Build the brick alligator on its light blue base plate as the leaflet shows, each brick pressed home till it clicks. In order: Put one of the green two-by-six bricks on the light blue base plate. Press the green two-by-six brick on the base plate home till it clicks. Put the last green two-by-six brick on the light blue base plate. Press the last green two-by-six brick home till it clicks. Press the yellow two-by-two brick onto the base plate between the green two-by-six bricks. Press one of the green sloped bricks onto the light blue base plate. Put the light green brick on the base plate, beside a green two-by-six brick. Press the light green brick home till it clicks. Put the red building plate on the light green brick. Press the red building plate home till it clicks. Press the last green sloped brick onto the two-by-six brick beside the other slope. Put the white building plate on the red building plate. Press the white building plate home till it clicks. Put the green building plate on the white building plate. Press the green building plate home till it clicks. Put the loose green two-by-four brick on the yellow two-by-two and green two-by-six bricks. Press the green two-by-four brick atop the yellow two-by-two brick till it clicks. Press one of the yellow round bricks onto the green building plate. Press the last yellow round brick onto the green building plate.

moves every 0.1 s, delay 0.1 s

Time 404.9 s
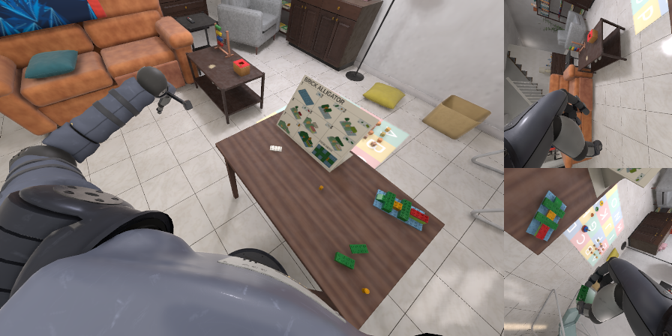C558 R685594293579560486475552582015t515525624i515567625m507545563r490543556l478542551e637568208 L413609389443582511482500402034t515487624i515420625m506456574r490460566l479461559e386580298

L498501501 B524501566
R499499501 L499500500 B525502568
R500499500 B524501567
B522501560
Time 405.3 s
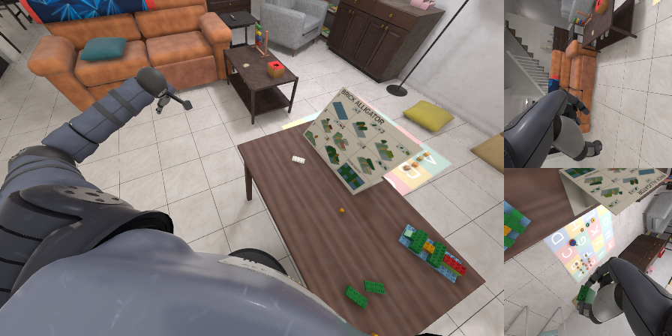C558 R684594293579560486475552582015t514526624i515567625m507545563r490543556l478542551e637568208 L413609388443582510482500402034t515487624i515420625m506456574r490460566l479461559e386580297

B519501551
R500499498 L500499499 B515501541
L501499499 B509500526
R501499496
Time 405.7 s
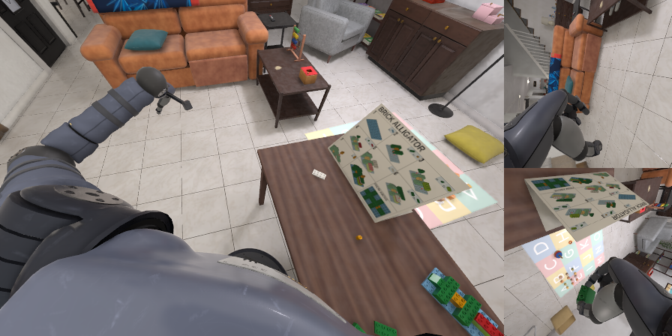C558 R685594293579560485475552582015t514526624i515567625m507545563r490543556l478542551e637568208 L413609388443582510482500402034t515487624i515420625m506456574r490460566l479461559e386580296

R501499495 L502498498
hold
hold
hold
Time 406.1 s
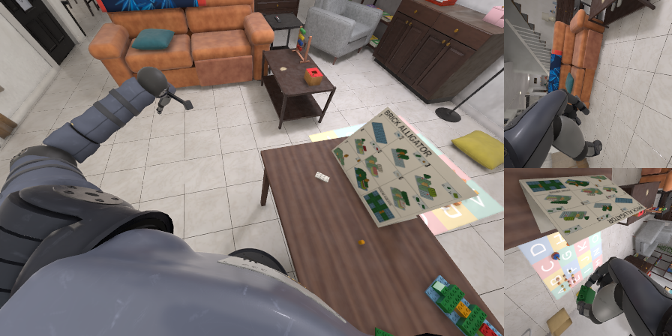C558 R685594293579560486475552582015t514526624i515567625m507545563r490543556l478542551e637568208 L413609389443582510482500402034t515487624i515420625m506456574r490460566l479461559e387580298

hold
R500500500
hold
hold
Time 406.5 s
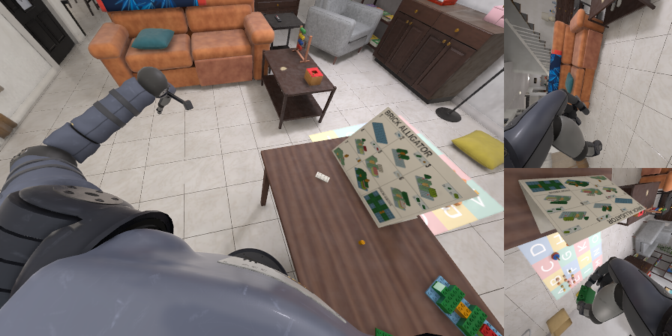C558 R685594293579560486475552582015t514526624i515567625m507545563r490543556l478542551e637568207 L413609388443582510482500402034t515487624i515420625m506456574r490460566l479461559e387580297

hold
R499499499499499501500
R499497497498498501500
R499495494498497502500
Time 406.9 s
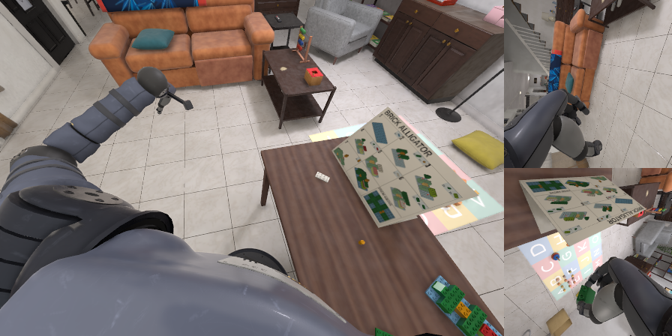C558 R685594293579560486475552581015t514526624i515567625m507545563r490543556l478542551e637568207 L413609389443582510482500402034t515487624i515420625m506456574r490460566l479461559e387580297

R498495492496496504500
R498494489494494505500
R498495487493493506500
R497496484492491508500t502514496
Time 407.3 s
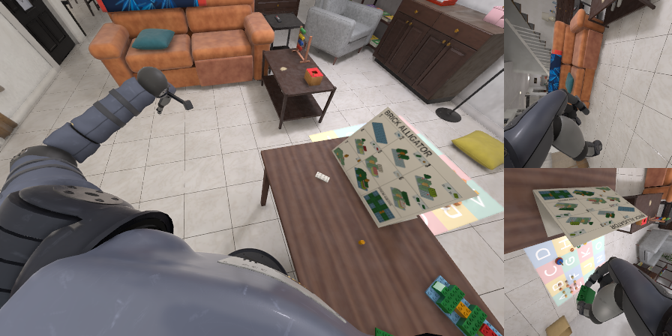C558 R684592290576563487467556576015t514526624i515567625m507545563r490543556l478542551e637566206 L413609389443582510482500402034t515487624i515420625m506456574r490460566l479461559e387580298

R496498481490490509500
R496500479489489509500
R495502479489489509500
R496506479489489510500
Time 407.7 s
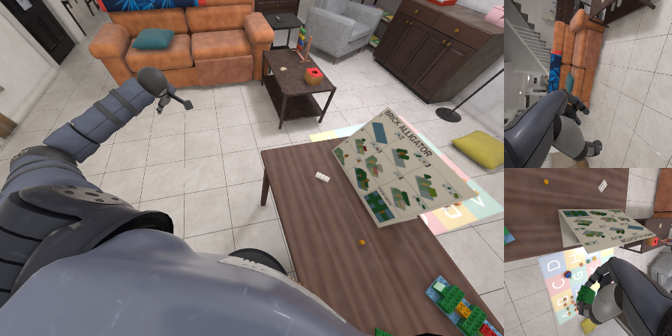C558 R682592282570571489449560561015t515525624i515567625m507545563r490543556l478542551e637563205 L413609389443582510482500402034t515487624i515420625m506456574r490460566l479461559e387580298

R496509479489489510500
R495512479489489510500
R495514478489489510500
R495517478489488509500
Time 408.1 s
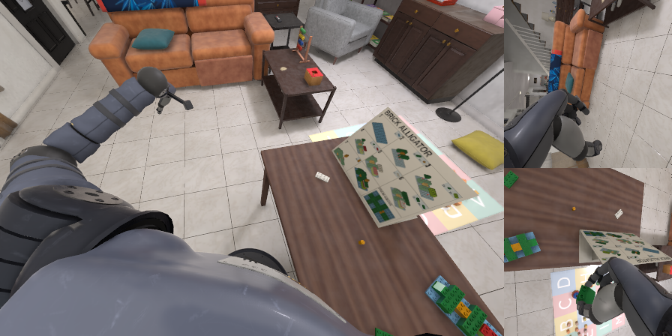C558 R680596272561578488431560541015t515525624i515567625m507545563r490543556l478542551e637562204 L413609389443582510482500402034t515487624i515420625m506456574r490460566l479461559e387580297

R496519478489488509500
R496522479489489510500
R495525479489489510500
R495528479489489510500
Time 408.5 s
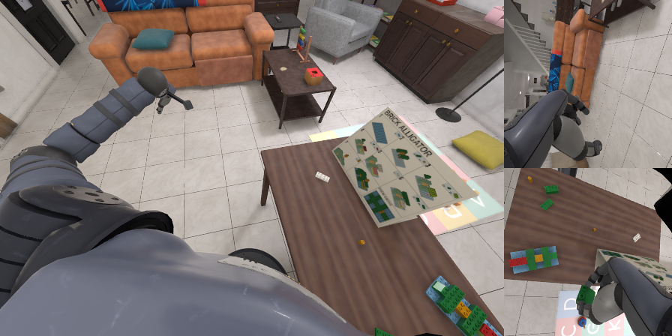C558 R678604263552584484418554518015t515525624i515567625m507545563r490543556l478542551e637563203 L413609389443582510482500402034t515487624i515420625m506456574r490460566l479461559e387580298

R495530479489489509500
R495532479489489509500
R495535479489489510500
R495538480489489510500
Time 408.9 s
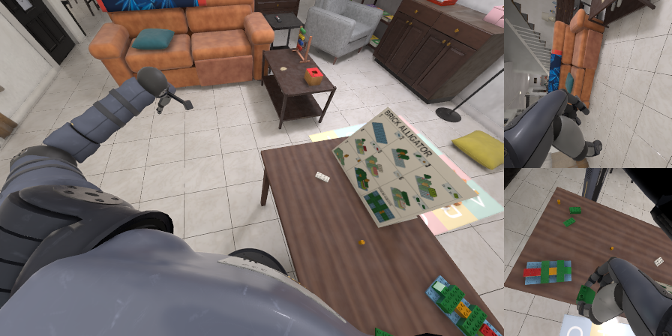C558 R675619252541588477409541492015t515525624i515567625m507545563r490543556l478542551e637567204 L413609389443582510482500402034t515487624i515420625m506456574r490460566l479461559e387580298

R496541480489488509500
R496543480489488509500
R495545480489489509500
R495547481490489509500
